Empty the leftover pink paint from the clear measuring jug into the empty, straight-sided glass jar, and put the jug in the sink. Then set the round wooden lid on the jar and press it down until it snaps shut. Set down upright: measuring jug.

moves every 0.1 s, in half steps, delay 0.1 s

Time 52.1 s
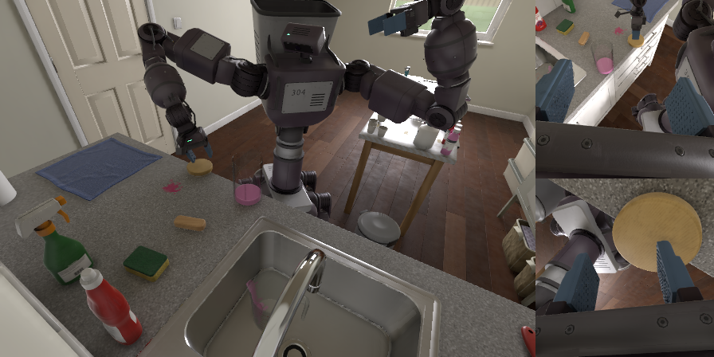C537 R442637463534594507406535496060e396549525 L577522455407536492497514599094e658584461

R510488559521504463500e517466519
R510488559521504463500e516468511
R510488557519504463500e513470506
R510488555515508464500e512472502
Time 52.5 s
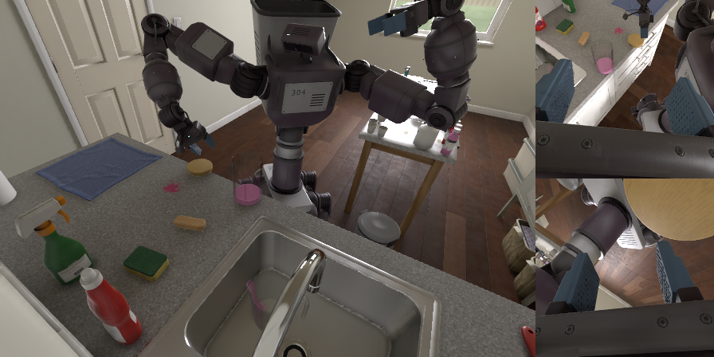C537 R445635475557580517418557505060e399542529 L577522455407536492497514599094e658584461

R510492555513512464500e511474498
R508496548510516465500e509478496
R507500540506520467500e508484491
R506504532502524468500e504488491
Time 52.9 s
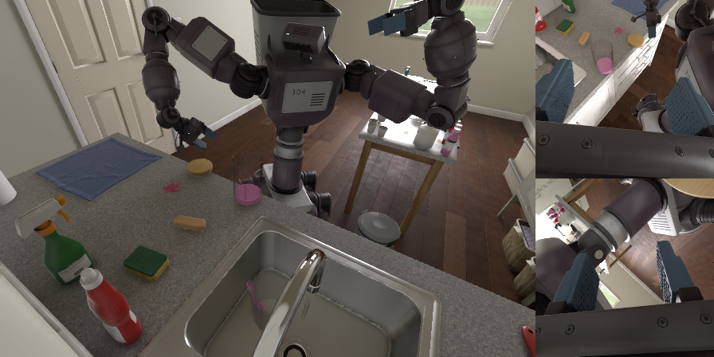C537 R446633485577562516436575517060e402536530 L577522455407536492497514599094e658584461

R506506525497528471500e500494490
R503508517494532475500e496498489
R502510513492534478500e494502487
R501514506491534482500e493508484
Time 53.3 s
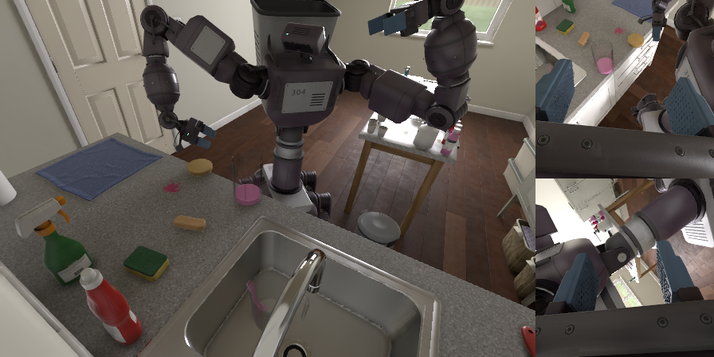C537 R448634490589545497457586525060e402535528 L577522455407536492497514599094e658584461

R502514502489534484500e491512484
R500514498488534486500e489514480
R498512498490532488500e486510445
R499514496490534490500e479514393
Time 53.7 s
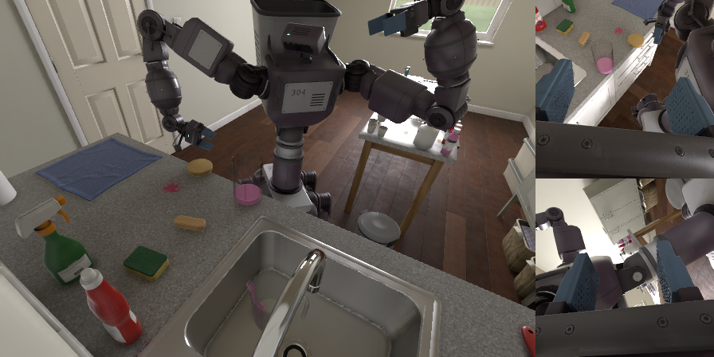C537 R447637490590534472473593527060e400537524 L577522455407536492497514599094e658584461

R499516494488536490500e476530364
R497520491487538492500e479552370
R496518489485538493500e483568391
R496518487485540493500e484578408
